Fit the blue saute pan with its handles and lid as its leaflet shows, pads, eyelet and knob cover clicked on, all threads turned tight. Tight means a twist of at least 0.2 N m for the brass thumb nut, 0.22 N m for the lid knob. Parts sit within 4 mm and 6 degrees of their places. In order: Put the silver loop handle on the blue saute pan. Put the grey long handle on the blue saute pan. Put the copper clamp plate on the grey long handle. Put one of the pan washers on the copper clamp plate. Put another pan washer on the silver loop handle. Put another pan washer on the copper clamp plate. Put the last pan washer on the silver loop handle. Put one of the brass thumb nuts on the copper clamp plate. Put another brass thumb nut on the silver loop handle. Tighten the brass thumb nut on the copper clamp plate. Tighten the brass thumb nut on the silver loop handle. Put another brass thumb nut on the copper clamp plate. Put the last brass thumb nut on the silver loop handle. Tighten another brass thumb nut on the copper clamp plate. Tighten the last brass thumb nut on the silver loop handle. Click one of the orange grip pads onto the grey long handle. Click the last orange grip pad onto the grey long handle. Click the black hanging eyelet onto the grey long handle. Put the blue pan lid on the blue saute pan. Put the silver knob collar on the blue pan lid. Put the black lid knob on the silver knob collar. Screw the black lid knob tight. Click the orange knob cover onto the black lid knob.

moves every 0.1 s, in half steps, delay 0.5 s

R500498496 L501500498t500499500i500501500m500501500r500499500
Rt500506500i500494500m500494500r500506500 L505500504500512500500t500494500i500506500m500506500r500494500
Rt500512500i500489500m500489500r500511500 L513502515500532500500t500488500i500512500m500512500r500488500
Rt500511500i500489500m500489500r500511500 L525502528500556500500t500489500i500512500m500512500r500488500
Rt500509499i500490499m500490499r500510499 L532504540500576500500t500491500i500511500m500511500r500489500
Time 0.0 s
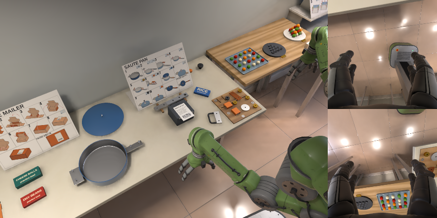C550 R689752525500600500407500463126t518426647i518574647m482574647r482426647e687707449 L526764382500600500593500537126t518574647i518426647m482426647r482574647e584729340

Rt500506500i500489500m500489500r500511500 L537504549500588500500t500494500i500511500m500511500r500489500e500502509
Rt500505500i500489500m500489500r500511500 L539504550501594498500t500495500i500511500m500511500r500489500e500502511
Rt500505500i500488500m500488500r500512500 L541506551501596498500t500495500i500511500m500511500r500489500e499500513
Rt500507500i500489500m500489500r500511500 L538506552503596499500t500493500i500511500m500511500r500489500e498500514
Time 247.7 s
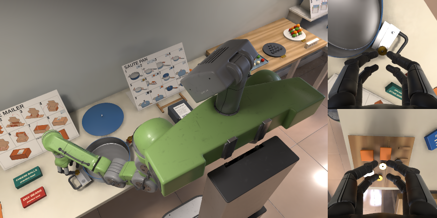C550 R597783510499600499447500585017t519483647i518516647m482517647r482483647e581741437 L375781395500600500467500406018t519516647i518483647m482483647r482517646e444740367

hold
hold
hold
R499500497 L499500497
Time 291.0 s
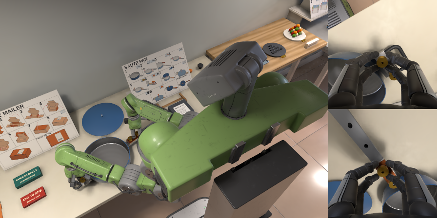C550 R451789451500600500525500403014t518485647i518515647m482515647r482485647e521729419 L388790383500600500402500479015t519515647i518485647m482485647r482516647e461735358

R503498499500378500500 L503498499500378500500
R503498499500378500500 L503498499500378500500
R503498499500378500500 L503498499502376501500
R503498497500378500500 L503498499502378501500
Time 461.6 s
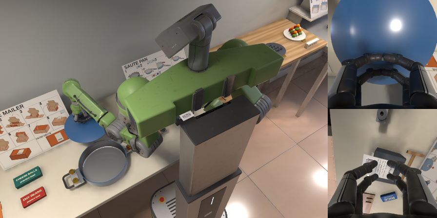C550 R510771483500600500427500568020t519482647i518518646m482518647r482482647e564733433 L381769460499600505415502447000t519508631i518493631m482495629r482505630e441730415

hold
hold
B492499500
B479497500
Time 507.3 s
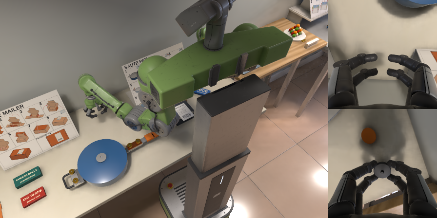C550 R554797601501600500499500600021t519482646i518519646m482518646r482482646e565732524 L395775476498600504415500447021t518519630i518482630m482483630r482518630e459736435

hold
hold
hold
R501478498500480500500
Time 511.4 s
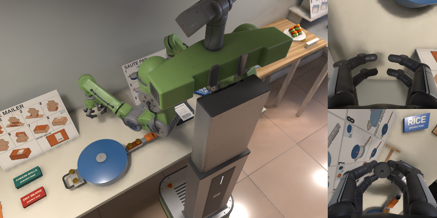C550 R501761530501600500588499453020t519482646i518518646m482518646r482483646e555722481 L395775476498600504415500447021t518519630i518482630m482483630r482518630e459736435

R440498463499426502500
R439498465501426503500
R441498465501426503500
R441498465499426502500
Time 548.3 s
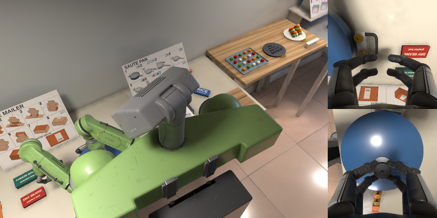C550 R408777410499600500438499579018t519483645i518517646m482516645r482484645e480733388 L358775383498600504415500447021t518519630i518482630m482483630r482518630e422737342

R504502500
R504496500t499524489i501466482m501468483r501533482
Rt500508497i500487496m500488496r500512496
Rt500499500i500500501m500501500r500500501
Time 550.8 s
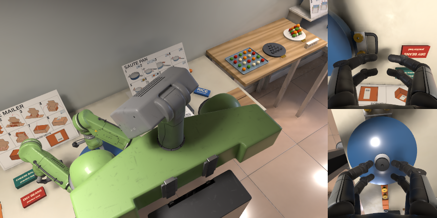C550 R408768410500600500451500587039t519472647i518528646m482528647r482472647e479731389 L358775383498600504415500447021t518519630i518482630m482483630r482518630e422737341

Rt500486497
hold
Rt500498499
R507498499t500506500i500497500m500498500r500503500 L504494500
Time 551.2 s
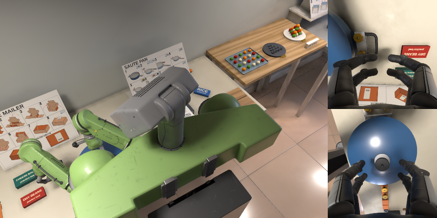C550 R408768410500600500451500587093t519445650i518554650m482554651r482445651e479731389 L358775383498600504415500447021t518519630i518482630m482483630r482518630e422737341

R529498499t500513500i500491500m500492500r500508500 L513474506
R554500502t500512500i500488500m500489500r500511500 L523456517
R581502505t500509499i500489499m500490499r500510499 L547456536
R597502508t500506499i500489499m500490499r500510499 L571470553498500499500
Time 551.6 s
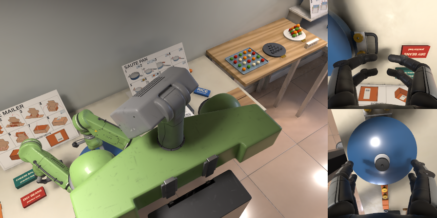C550 R408768410500600500451500587126t519425647i518574647m482574647r482426647e479731389 L358775383498600504415500447021t518519630i518482630m482483630r482518630e422737341

R614502509t500505500i500488500m500490500r500510500 L590484568
R628504508t500505500i500487500m500489500r500512500 L602492577
R638506510t500505500i500487497m500488500r500512500 L612498578
R639506511t500507500i500488493m500489498r500511497 L620500570499500497500
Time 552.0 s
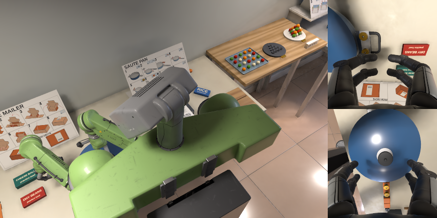C550 R415768411499600500451499587109t519438647i518563647m482564647r482436647e483733388 L361770385498600504415500447021t518519630i518482630m482483630r482518630e423734342

R640506509t500508500i500487487m500489493r500512491 L627500558
R640506509t500508500i500488487m500488487r500513486 L631500549499500497500
R634506508500500496500t500509496i500489491m500488486r500512487 L634500539
R625504509t500509492i500491496m500489490r500511492 L633500530
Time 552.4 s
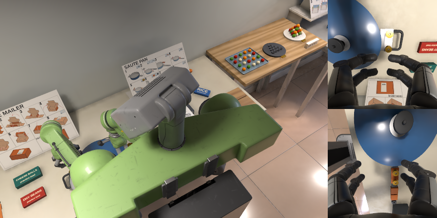C550 R439769412498600500451499587088t519445647i518549646m482552647r482449647e503736385 L380767400497600503415499447021t518519630i518482630m482483630r482518630e429733345

R602504506t500509489i500497499m500490496r500509497 L623500493499500497500
R575504504t500512488i500496500m500497499r500503499 L604500443
R545504502t500510492m500496500r500503500 L580500406
R521502498t500508496 L559504390499500497500
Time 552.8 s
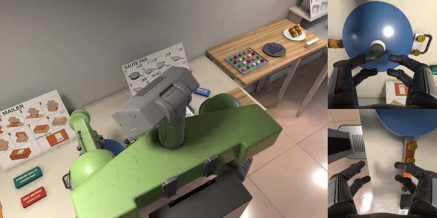C550 R468770414498600500451499587061t519454646i518532633m482536637r482466636e527737377 L407767412498600501415499447021t518519630i518482630m482483630r482518630e438734347

Rt500506499 L537512405497500497500
Rt500497502i500495498m500495498r500505498 L522522435
Rt500502500i500500499m500499500r500501500 L513522466
Rt500502499i500501500
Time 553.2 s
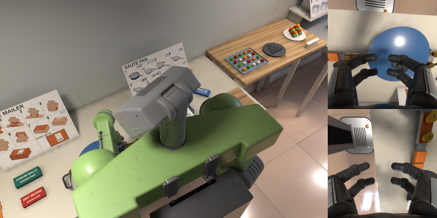C550 R487771416499600500451499587041t519468633i518525631m482526631r482474631e540736367 L431767407498600501415499447021t518519630i518482630m482483630r482518630e446733339

Rm500502501r500498501
hold
hold
hold
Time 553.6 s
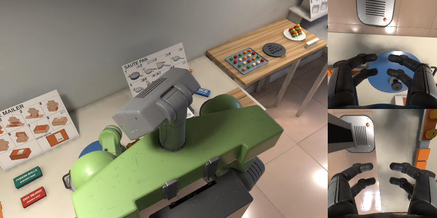C550 R489771415500600500451500587033t519473632i518522630m482522630r482478630e541736366 L438770390499600501415500447021t518519630i518482630m482483630r482518630e450735320

hold
L501500498
hold
hold
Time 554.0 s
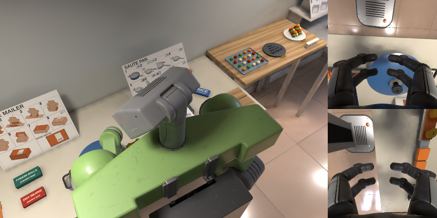C550 R489771416500600500451500587032t519476631i518524630m482524631r482476631e541736366 L439771389500600500415500447021t518519630i518482630m482483630r482518630e450736318

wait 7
R498500499 L498500499
hold
hold
hold
B501498500
B505493500
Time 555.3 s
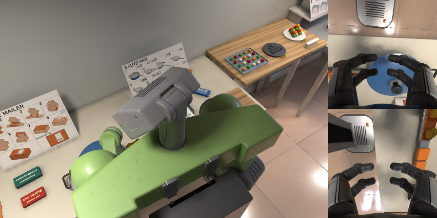C550 R489771416500600500451500587032t519476631i518524630m482524631r482476631e541736366 L439771389500600500415500447021t518519630i518482630m482483630r482518630e450736318

L502500501 B511485500
B517477500
B521470500
B526464500
B530458500
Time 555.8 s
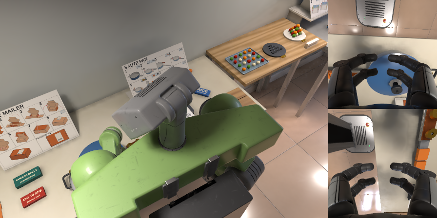C550 R489771416500600500451500587032t519476631i518524630m482524631r482476631e541736367 L438771389500600500415500447021t518519630i518482630m482483630r482518630e450736319

B534453499
B537449499
B539446500
B540444500
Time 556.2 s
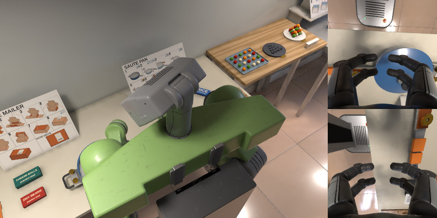C550 R494771427500600500451500587032t519476631i518524630m482524631r482476631e546736376 L444771401500600500415500447021t518519630i518482630m482483630r482518630e455736328

B542442500
B542441499
B542441499
B541443499
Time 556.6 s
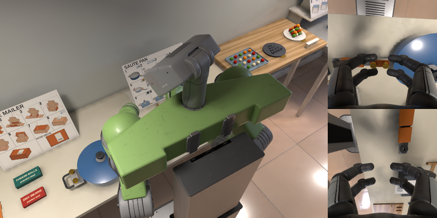C550 R505771450500600500451500587032t519476631i518524630m482524631r482476631e556736398 L455771423500600500415500447021t518519630i518482630m482483630r482518630e465736350

B539446500
B536450500
B533455500
B529460500
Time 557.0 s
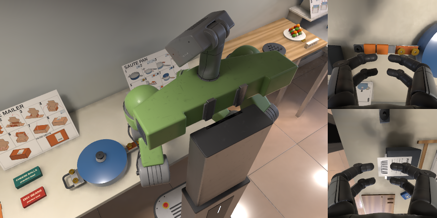C550 R519771477500600500451500587032t519476631i518524630m482524631r482476631e570736424 L469771451500600500415500447021t518519630i518482630m482483630r482518630e479736376

B525466500
B520472500
B515479500
B509486500
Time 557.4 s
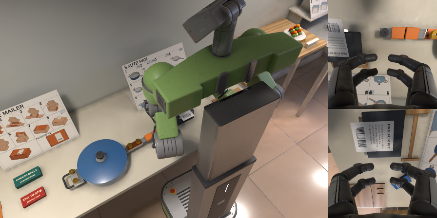C550 R531771502500600500451500587032t519476631i518524630m482524631r482476631e582736449 L481771476499600500415499447021t518519630i518482630m482483630r482518630e491736402

B504494499
hold
hold
hold
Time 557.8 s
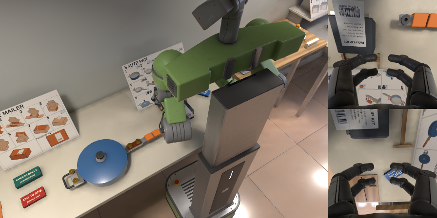C550 R539771517500600500451500587032t519476631i518524630m482524631r482476631e590736466 L489771491499600500415499447021t518519630i518482630m482483630r482518630e499736418

hold
hold
hold
hold
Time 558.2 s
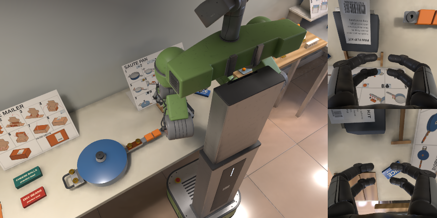C550 R540771519500600500451500587032t519476631i518524630m482524631r482476631e593736470 L490771493499600500415500447021t518519630i518482630m482483630r482518630e501736422

hold
hold
R486496516500480500500
R472492540500456500500
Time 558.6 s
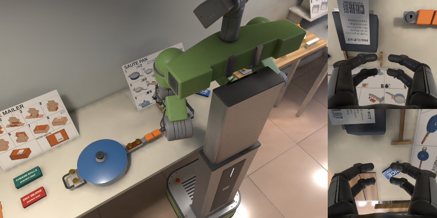C550 R540771519500600500451500587032t519476631i518524630m482524631r482476631e592736470 L490771493500600500415500447021t518519630i518482630m482483630r482518630e501736422

R454488565500432500500
R443486580500414500500
R442484588502402501500
R453486588501398503500
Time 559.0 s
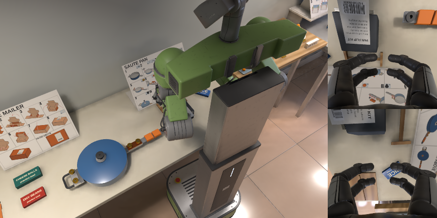C550 R540771519500600500450500587032t519476631i518524630m482524631r482476631e592736470 L490771493500600500415500447021t518519630i518482630m482483630r482518630e501736422

R488490582501396503500
R525496577501396503500
R566502568503398503500
R593508562504400502500e524500510
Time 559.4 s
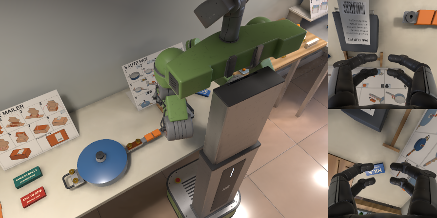C550 R530769534501600499413501549032t519476631i518524630m482524631r482476631e582732480 L490771493499600500415500447021t518519630i518482630m482483630r482518630e501736422

R600514561502400501500e523504512
R591522566503400499500e516500522
R562534577503402499500
R534546587503402499500
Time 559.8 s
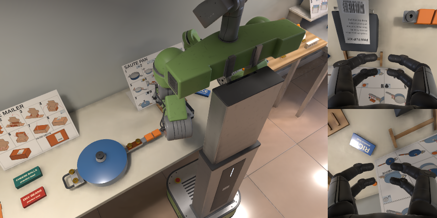C550 R529768551500600499403500477032t519476631i518524630m482524631r482476631e574725491 L490771493500600500415500447021t518519630i518482630m482483630r482518630e501736422

R505554589503408499500
R483558584503420499500
R469554570503436499500
R461546555504448502500
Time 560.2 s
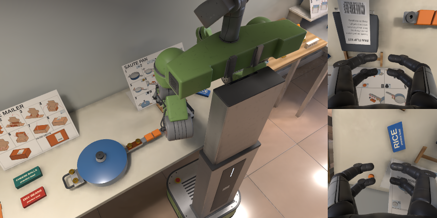C550 R549771565499600500443499418032t519476631i518524630m482524631r482476631e578724495 L490771493500600500415500447021t518519630i518482630m482483630r482518630e501736422

R454542541504460502500
R451540531504468502500
R452534525504476502500
R457528518504482502500
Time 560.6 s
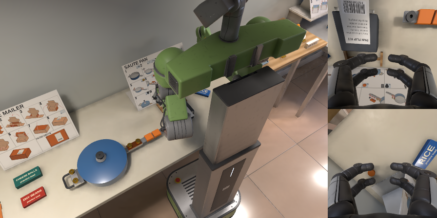C550 R549783583500600498502498400032t519476631i518524630m482524631r482476631e575724509 L490771493500600500415500447021t518519630i518482630m482483630r482518630e501736422

R472516509504490502500
hold
R499500497502500501500
hold
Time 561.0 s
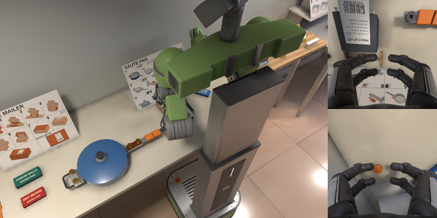C550 R540792592500600499530499405032t519476631i518524630m482524631r482476631e569723521 L490771493500600500415500447021t518519630i518482630m482483630r482518630e501736422

R500502496
R498514495
R496530494500502500500
R496536494
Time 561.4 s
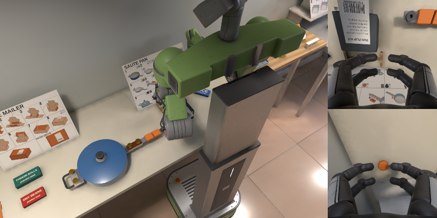C550 R535795594500600500536500407032t519476631i518524630m482524631r482476631e566722524 L490771493500600500415500447021t518519630i518482630m482483630r482518630e501736422

R498536495
R500534496
R500528496
R499516497
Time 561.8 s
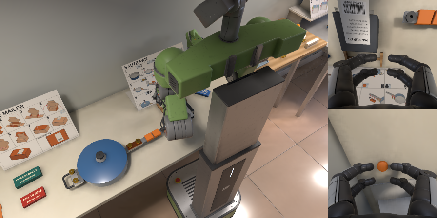C550 R535798594500600500536500407032t519476631i518524630m482524631r482476631e566723524 L490771493500600500415500447021t518519630i518482630m482483630r482518630e501736422

R501506498
hold
Rt500503500i500498500m500497500r500503500
Rt500505500i500495500m500495500r500505500
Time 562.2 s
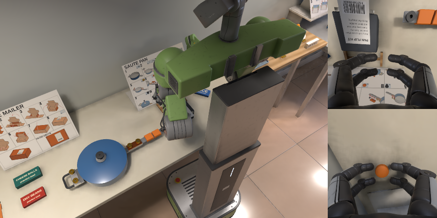C550 R534805593500600500535500406032t519476631i518524630m482524631r482476631e565726524 L490771493500600500415500447021t518519630i518482630m482483630r482518630e501736422

hold
Rt500503500i500496500m500495500r500505500
Rt500502500i500496500m500496500r500505500
Rt500502500i500496500m500496500
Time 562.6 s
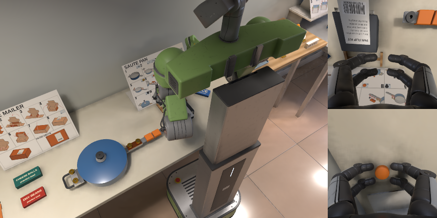C550 R534806593500600500535500407032t519476631i518524630m482524630r482477630e565726525 L490771493500600500415500447021t518519630i518482630m482483630r482518630e501736422

Rt500503501i500496501m500496501r500504501
Rt500503501i500496501m500496501r500504501
Rt500504500i500496500m500496500r500504500
Rt500504500i500495500m500495500r500505500
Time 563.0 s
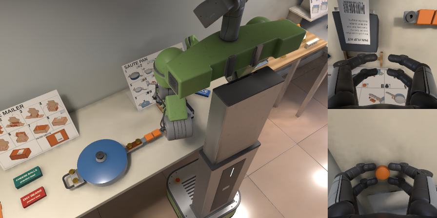C550 R534806594500600500535500407022t519481630i518519630m482518630r482482630e565726525 L490771493500600500415500447021t518519630i518482630m482483630r482518630e501736422

Rt500504500i500501500m500495500r500501500
Rt500499500i500499500m500499500
Rt500501499i500496498m500497498r500504498
Rt500503497i500492496m500494496r500507496
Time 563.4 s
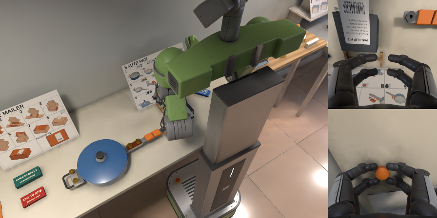C550 R534806593500600500535501407014t519484631i518515631m482514631r482487631e565726525 L490771493500600500415500447021t518519630i518482630m482483630r482518630e501736422

R502502496t500505497i500491496m500493496r500509495
R502494496
R502484496i500492497m500494497r500508497
R501472498
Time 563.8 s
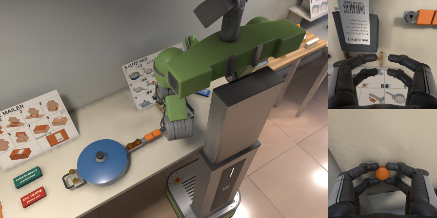C550 R534806593500600500535500407012t519486631i518514631m482511631r482488631e565726525 L490771493500600500415500447021t518519630i518482630m482483630r482518630e501736422

R501466498r500507497
R501464498i500492496
R501468498
R500478500
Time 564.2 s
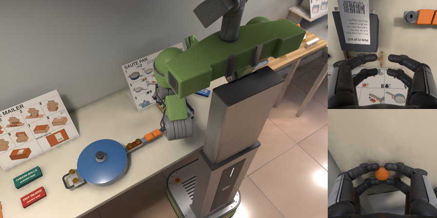C550 R534806593500600500535500406009t519487629i518512630m482510629r482490629e565726524 L490771493500600500415500447021t518519630i518482630m482483630r482518630e501736422

R501492498
hold
hold
hold
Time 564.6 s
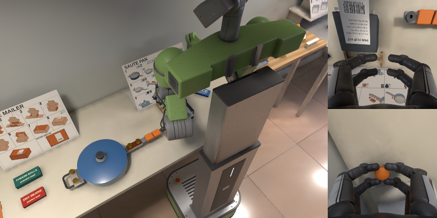C550 R534799593500600500535500406008t519487630i518512630m482509629r482490630e566725523 L490771493500600500415500447021t518519630i518482630m482483630r482518630e501736422

hold
hold
R502498496
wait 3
R513484486 L493486516
R528470471 L485474539
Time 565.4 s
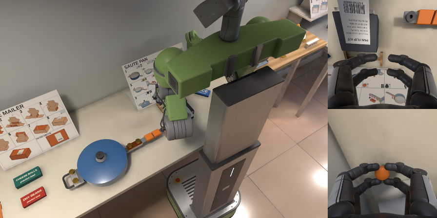C550 R534798593500600500535500406008t519487630i518512630m482509629r482490630e566724523 L490771493500600500415500447021t518519630i518482630m482483630r482518630e501736422

R547454457 L471478570
R559442445 L458488591
R569434438 L434494596
R569432436 L411496579
